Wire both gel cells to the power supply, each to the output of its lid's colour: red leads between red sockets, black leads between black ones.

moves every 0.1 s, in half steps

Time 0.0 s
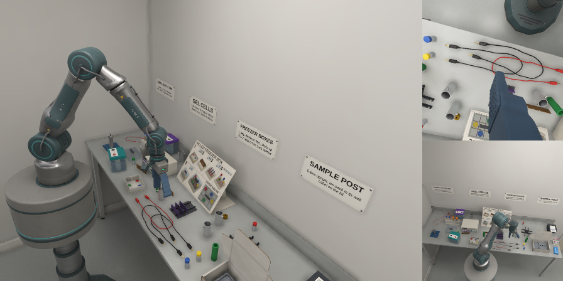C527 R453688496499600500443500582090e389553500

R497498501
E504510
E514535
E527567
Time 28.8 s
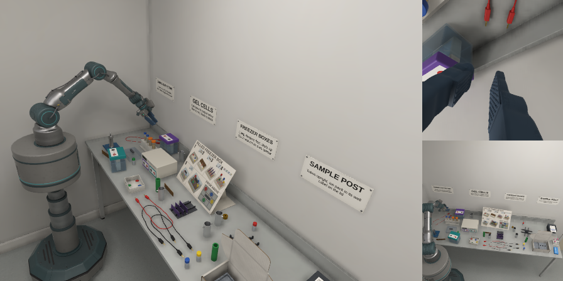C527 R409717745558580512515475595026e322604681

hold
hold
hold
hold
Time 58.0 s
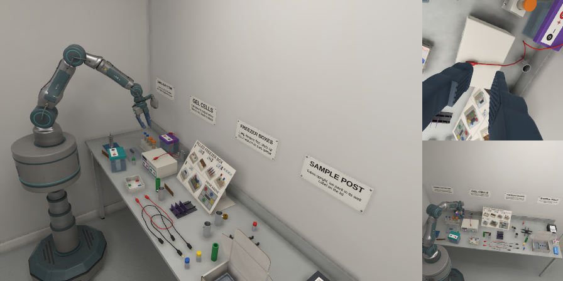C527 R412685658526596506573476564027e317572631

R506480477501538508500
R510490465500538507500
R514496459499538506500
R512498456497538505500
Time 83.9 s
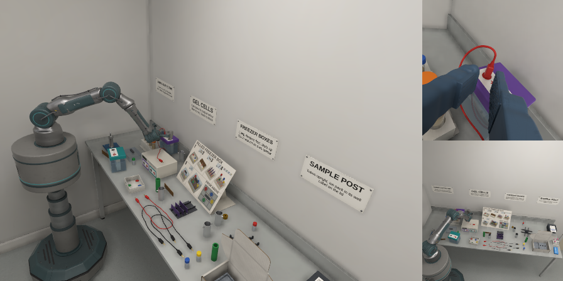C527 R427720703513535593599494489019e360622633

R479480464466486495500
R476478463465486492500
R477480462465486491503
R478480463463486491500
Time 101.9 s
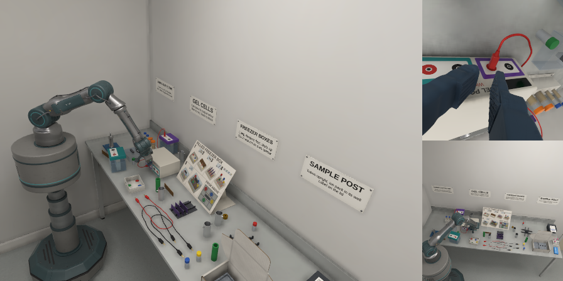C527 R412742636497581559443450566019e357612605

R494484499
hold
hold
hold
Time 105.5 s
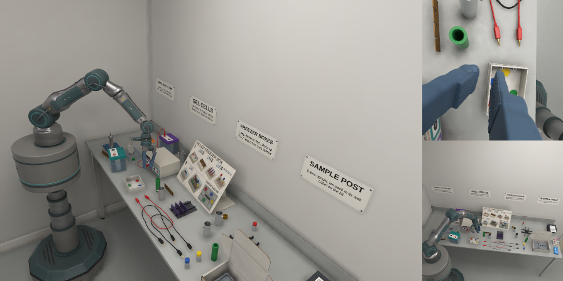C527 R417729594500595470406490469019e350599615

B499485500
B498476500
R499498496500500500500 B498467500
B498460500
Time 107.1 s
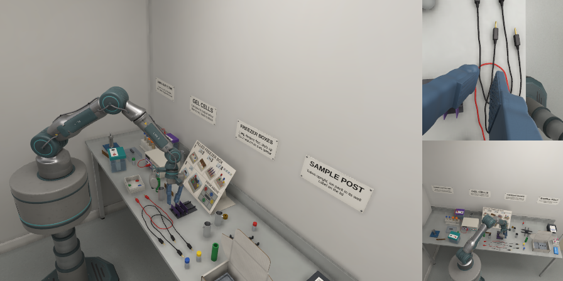C527 R467729513499595470405490469019e397599537

B497441499
B497445500
B497451500
B498458500
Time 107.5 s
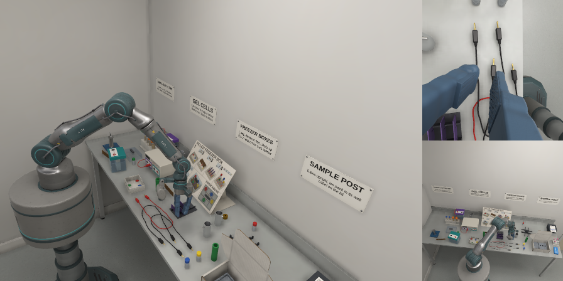C527 R479729494499595470405490469019e410599517

B498466500
B499473500
B499481500
B499490500
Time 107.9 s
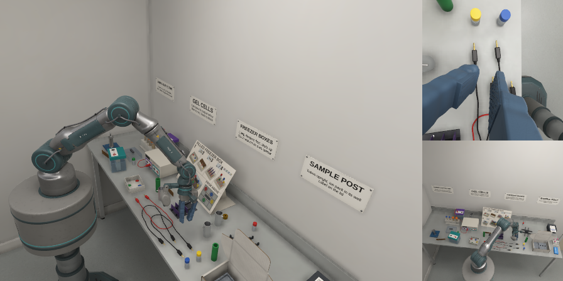C527 R484729486499595470405490469019e416599507

hold
hold
hold
hold
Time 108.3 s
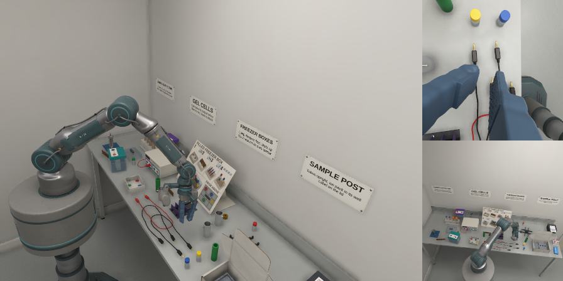C527 R484729485500595470405490469019e416599506

hold
hold
hold
R500504500498496499500
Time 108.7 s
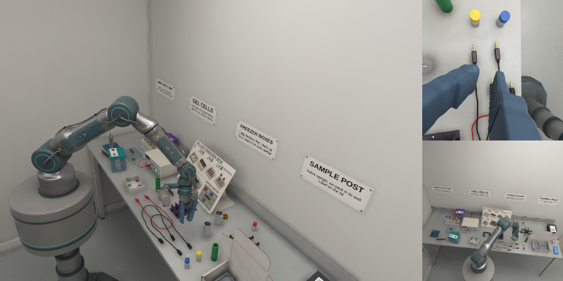C527 R484729485500595470405490469019e416599506

R503512497496492501503
R509526493491484501503
R515538489487478499505
R521554487486472498500
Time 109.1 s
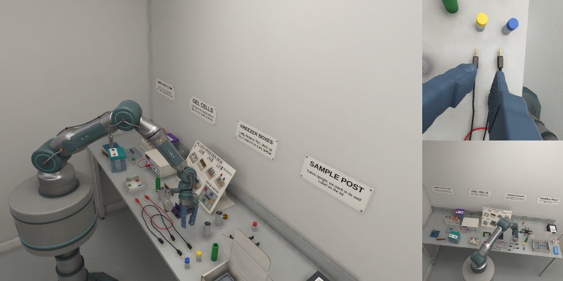C527 R487736483504593464410487458023e420604507

R524564488483470498503
R522566490487472499500
R519560493489476498500
R512542497494484498500
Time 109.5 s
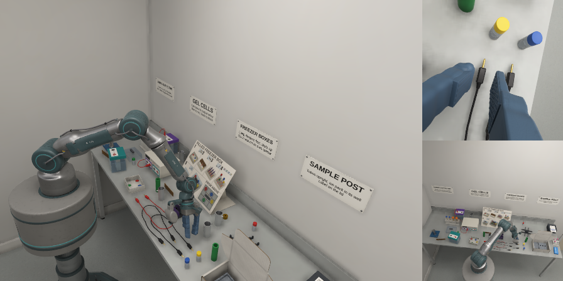C527 R492749481511590457419483444025e426615508

R503526500497492497500
R500510500
hold
hold
hold
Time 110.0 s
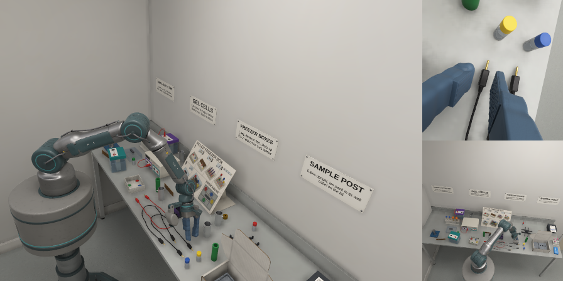C527 R493753481513589457421483441025e427618509

R496504499
R496512499
R494526498
R494532498
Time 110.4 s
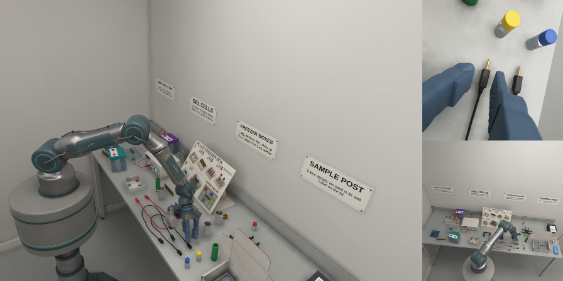C527 R492757480513589457421483441025e428620508

R491534498
R493528499
R496522499
R497518500
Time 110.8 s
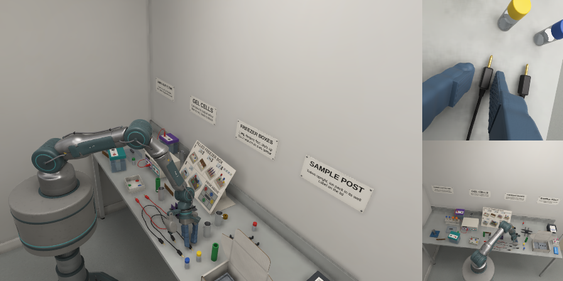C527 R492764480513589457421483441025e430626508

R499512502
R496506502
R497504500500500500475
hold
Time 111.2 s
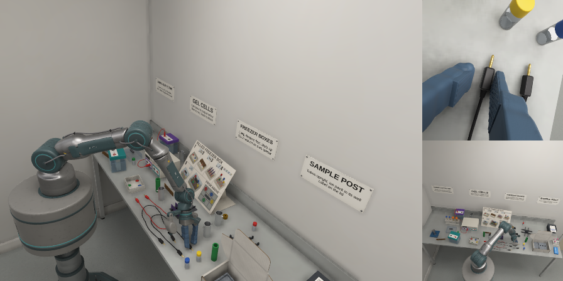C527 R492765480513589456421483441023e431627508

hold
hold
R497502500
R497498500
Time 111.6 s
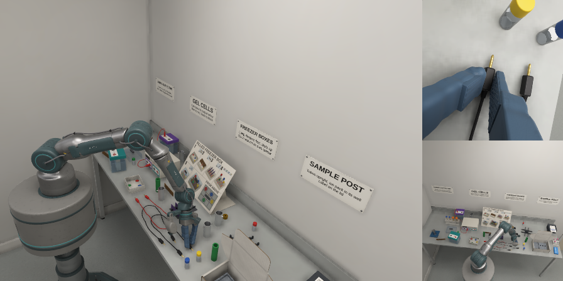C527 R492765480512589456421482441011e431627508

R497490500
R497472500
R496454502
R496442502
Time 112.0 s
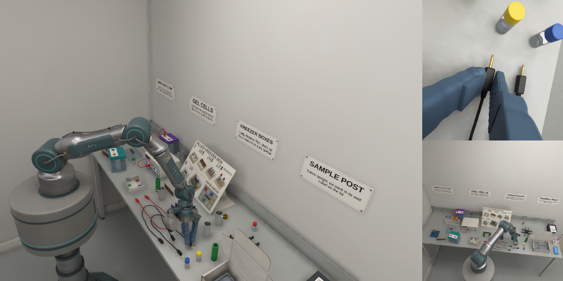C527 R492760480513589457421483441011e429623508

R496442502
R497462500
hold
R497498500
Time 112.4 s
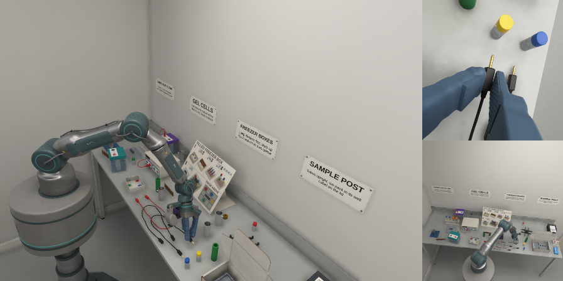C527 R492753480513589457421482441011e427617508

hold
hold
R493492502
R486486504500502503500
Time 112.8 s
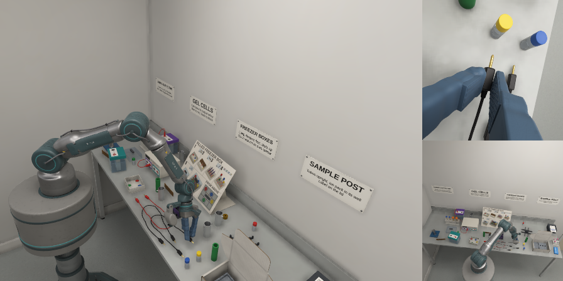C527 R491752480513589456421483441011e427617508

R478478507500504503500
R471472509499508504500
R463464513499510507500
R455456517501512508500
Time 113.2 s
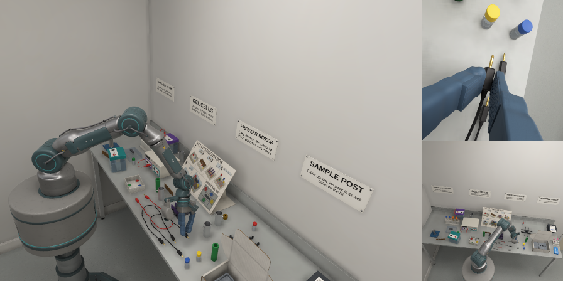C527 R486747482507589456419480445011e424612510

R444448521500514510500
R433440524500514510500
R427434527500516513500
R423428528501518513500
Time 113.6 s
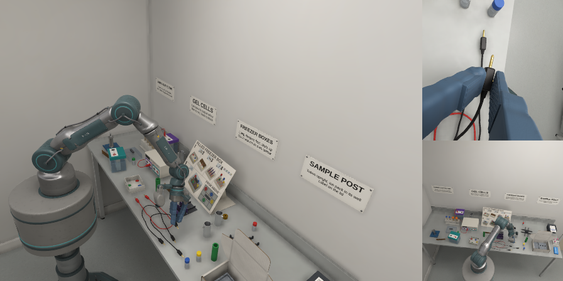C527 R471733488495589456415473455011e417601513

R426422529502518511500
R435418527503518509500
R446414523505518508500
R456412521505516503500
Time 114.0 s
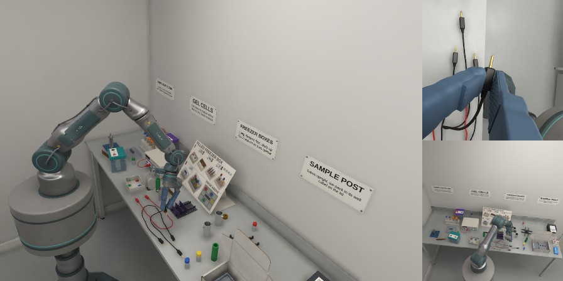C527 R459716493485590459411470466011e406588514

R467408519507514499500
R478404518507514495500
R490402513509512491500
R498398510507510488500
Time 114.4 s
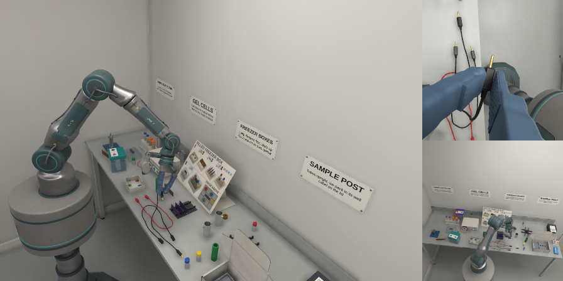C527 R455699496486592465407475472011e392576513

R506394507508510484500
R511392506509510482500
R513390504509508480500
R513392504508506480500
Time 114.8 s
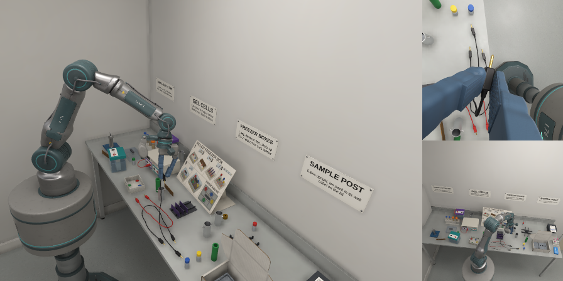C527 R458676498496596471403489477011e377567510

R513390506510506478500
R513390505510506478500
R511390505507504477500
R513392505507504477500
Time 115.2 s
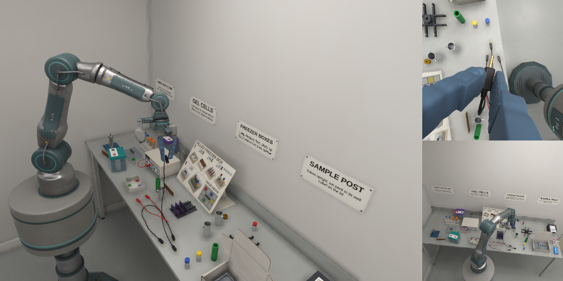C527 R461653498511597477402507481011e363562509

R513390504509502475500
R513390504508502475500
R512390504506500473500
R513390506506500473500
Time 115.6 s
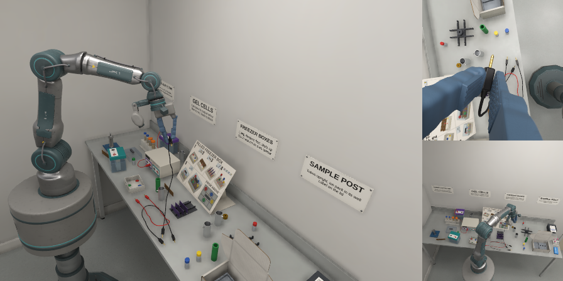C527 R465627499531593483406529483011e351559508

R513388506505500472500
R513388506505498474500
R514388503505498472500
R512390503505498472500
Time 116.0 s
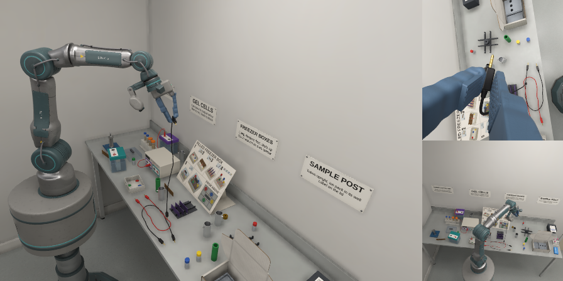C527 R469603500549586487413547484011e343558507

R510394503502498474500
R508404503502498476500
R506416502502498478500
R504426502501498482500
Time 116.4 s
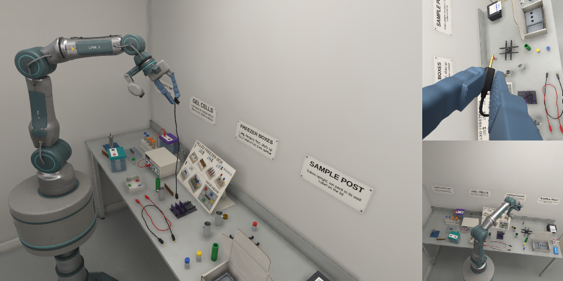C527 R471586501561578489421560483011e339558507

R502440502499498486500
R500452502499498488500
R500466502501498490500
R498476502500500494500
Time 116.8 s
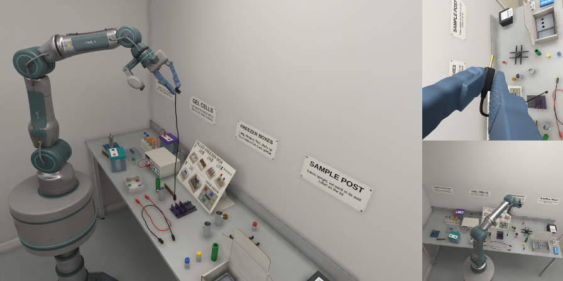C527 R472575501569572490427567482011e337558507

hold
R496496500500500498500
hold
hold
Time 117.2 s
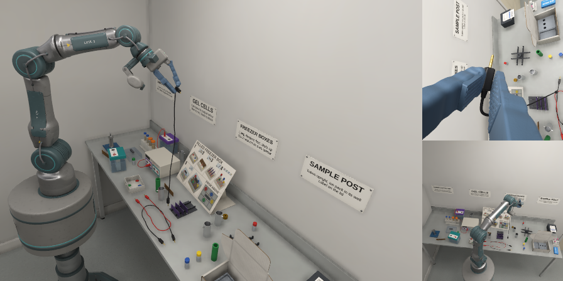C527 R472574501569571489428567482011e337558507

hold
hold
hold
hold
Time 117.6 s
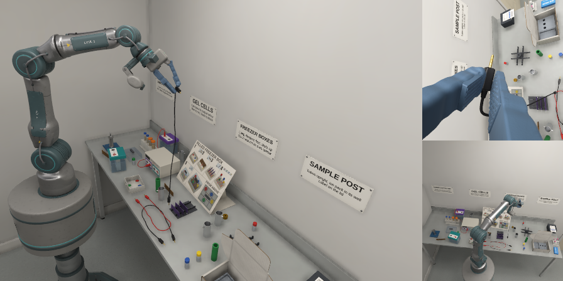C527 R472575501569571489428567482011e337558507

hold
hold
hold
hold
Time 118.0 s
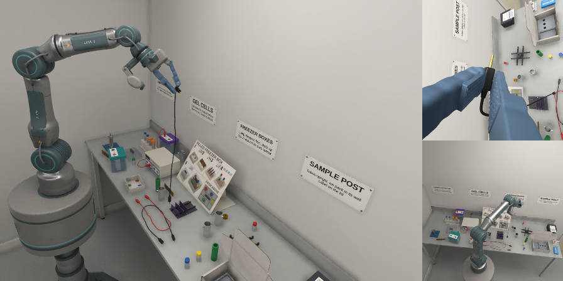C527 R472575501569571489428567482011e337558507

hold
hold
hold
R496496506
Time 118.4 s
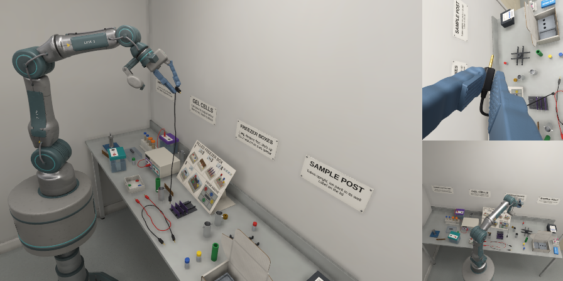C527 R472575501569571489428567482011e337558507

R495498512502498500500
R495498518502496502500
R497500522502494502500
R496500530502494502500
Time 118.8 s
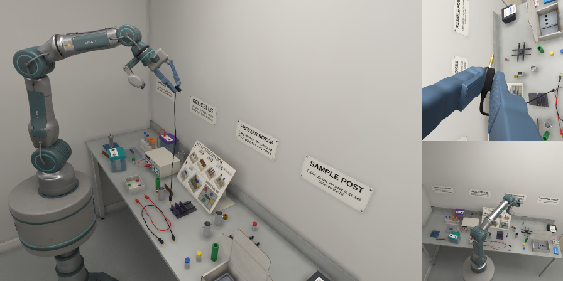C527 R472575505569572492428567481011e337558507

R495500538504492500500
R495500546504490500500
R494500552506488503500
R494502560506488503500
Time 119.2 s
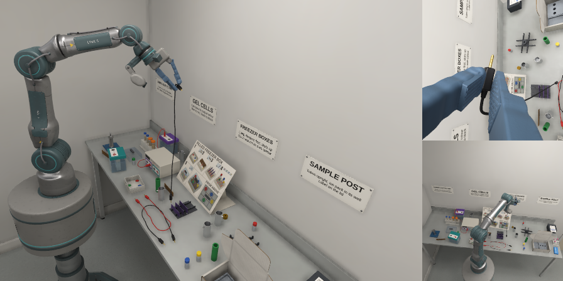C527 R472576515568573499428566478011e338558508

R496502564506486503500
R495502572508484503500
R494502578508482502500
R492502584508482502500
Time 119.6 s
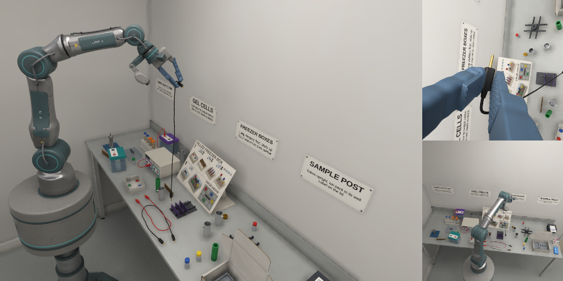C527 R472577529566574509430566473011e340558508

R491502593510480503500
R490502600510480503500
R486504605509478503500
R486504608509476504500
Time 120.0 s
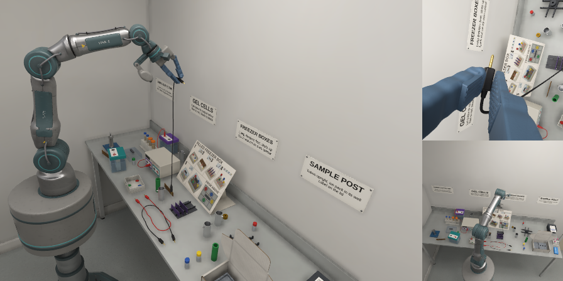C527 R471578550562575522432566467011e343558510

R485502609512476503500
R485502608513478502500
R484502610512480502500
R484502609513480501500
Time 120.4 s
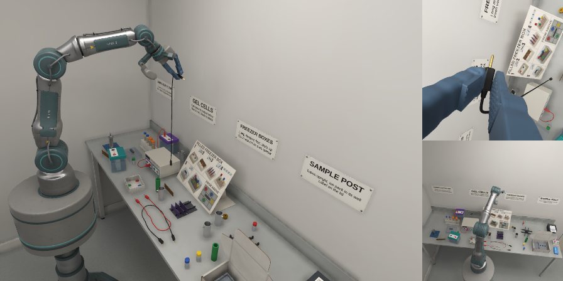C527 R468579577555574539437567461011e348559513

R485502609513480501500
R485502609514480500500
R485502606514482501500
R485500601514484501500
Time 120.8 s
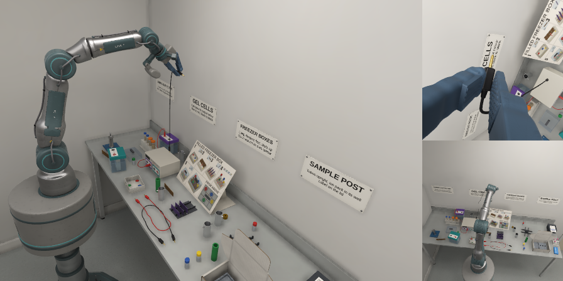C527 R465580600548570552442570460011e354560519

R483500593513484500500
R484500586514486499500
R484502579514488500500
R487500572513490502500
